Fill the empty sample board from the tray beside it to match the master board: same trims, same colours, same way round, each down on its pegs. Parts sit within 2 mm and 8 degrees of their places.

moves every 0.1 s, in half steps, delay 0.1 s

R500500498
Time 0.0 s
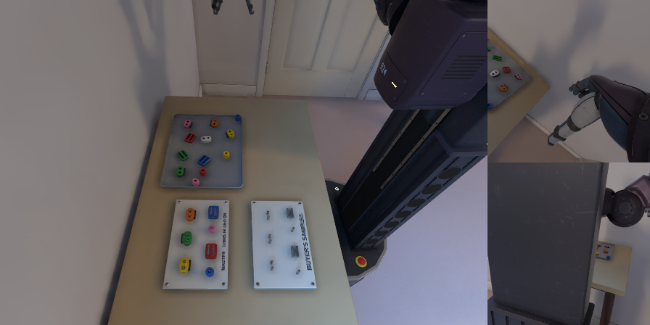C553 R499585447500600500400500493081t513490603i518589604m503590605r489590602l476588586e577515480

B501504502
B502514506
B503528512
B505542518
B506552522
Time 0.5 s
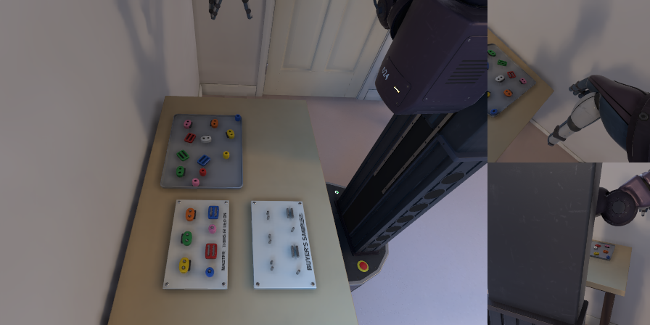C553 R497585434500600500401500489081t513490603i518589604m503590605r489590602l476588586e573515467

B507560525
B507562527
B507562527
B506557525
B506549521
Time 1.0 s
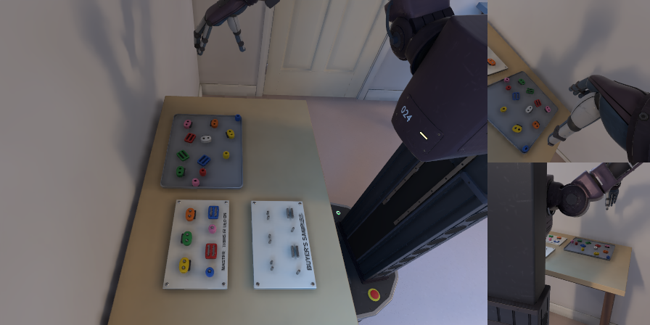C553 R492585389500600500402500480081t513490603i518589604m503590605r489590602l476588586e565515431

B505538516
B503525510
B501511505
hold
hold
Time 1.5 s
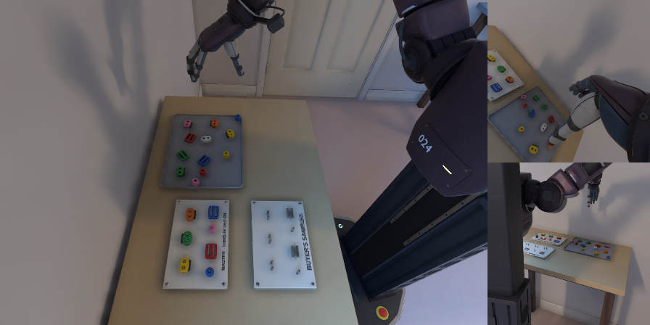C553 R492585373500600500403500477081t513490603i518589604m503590605r489590602l476588586e563515418

hold
hold
hold
R503498496
hold
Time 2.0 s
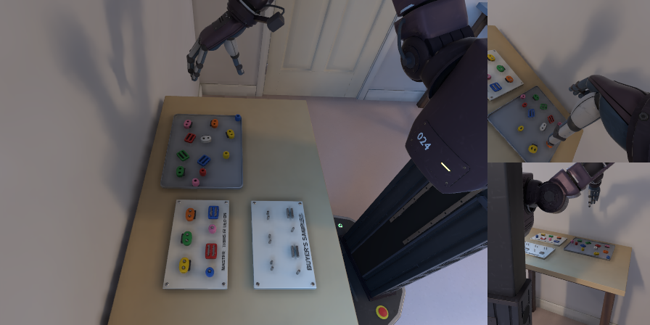C553 R492585374500600500403500477081t513490603i518589604m503590605r489590602l476588586e563515418

hold
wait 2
Rm500499500
Ri498500500m500487500r500493501l500499501
Ri497500500m500460488r500468497l501483506
Ri496500500m501454471r501447475l505456499
